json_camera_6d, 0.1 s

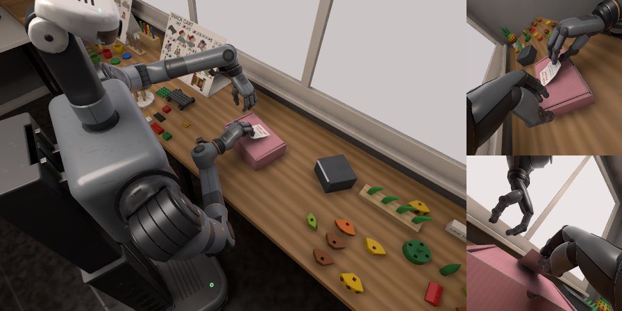R 57 -100 1081, 70 -6 71, 43 -76 -49, 0, tips 17 40 122, 24 53 124, 6 52 124, -13 49 120. L 36 -217 1154, -2 59 81, -72 -57 39, 30, tips 17 -23 124, 26 -70 125, 6 -70 125, -15 -70 121. Base. Camera 1710, 0 -62 -79
{"right": {"position": [0.057, -0.100, 1.081], "rotation": [-0.568, -0.645, 0.511, 0.428, -0.762, -0.485], "gripper": 0.000, "thumb": [0.017, 0.040, 0.122], "index": [0.024, 0.053, 0.124], "middle": [0.006, 0.052, 0.124], "ring": [-0.013, 0.049, 0.120]}, "left": {"position": [0.036, -0.217, 1.154], "rotation": [-0.691, 0.576, -0.437, -0.723, -0.570, 0.391], "gripper": 0.030, "thumb": [0.017, -0.023, 0.124], "index": [0.026, -0.070, 0.125], "middle": [0.006, -0.070, 0.125], "ring": [-0.015, -0.070, 0.121]}, "base": [0.000, 0.000, 0.000]}

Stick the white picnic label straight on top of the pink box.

{"right": {"position": [0.053, -0.091, 1.089], "rotation": [-0.569, -0.644, 0.512, 0.429, -0.763, -0.484], "gripper": 0.000, "thumb": [0.017, 0.048, 0.119], "index": [0.023, 0.047, 0.122], "middle": [0.006, 0.048, 0.122], "ring": [-0.013, 0.049, 0.120]}, "left": {"position": [0.058, -0.191, 1.139], "rotation": [-0.724, 0.550, -0.417, -0.689, -0.611, 0.391], "gripper": 0.030, "thumb": [0.017, -0.023, 0.124], "index": [0.025, -0.070, 0.125], "middle": [0.006, -0.070, 0.125], "ring": [-0.015, -0.071, 0.121]}, "base": [0.000, 0.000, 0.000]}
